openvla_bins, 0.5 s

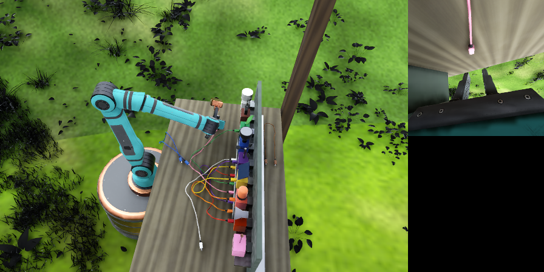R 89 -91 1754, 26 -16 95, -94 -26 21, 28. Base. Camera 2198, 2 -64 -77

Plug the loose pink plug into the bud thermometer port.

129 132 136 129 127 128 65 128 128 128
